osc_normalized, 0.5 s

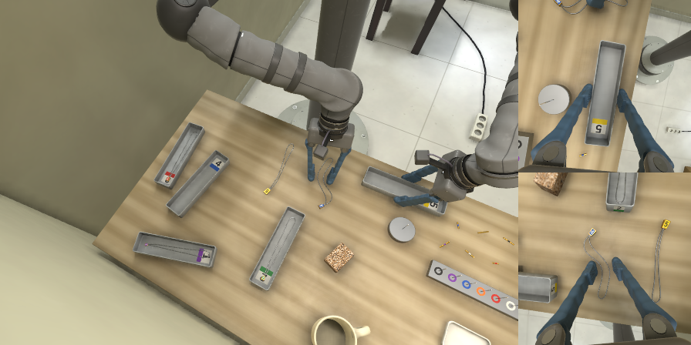R 556 -198 18, 32 -13 -94, -37 -93 0, 31. L 632 -3 25, -20 -29 -93, -82 57 0, 49. Camera 874 -354 772, -43 0 -90, 14 99 -7

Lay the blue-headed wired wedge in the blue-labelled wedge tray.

[0.000, 0.000, 0.000, 0.000, 0.000, 0.000, 0.99, 0.000, 0.001, 0.000, 0.000, 0.000, 0.000, 0.36]
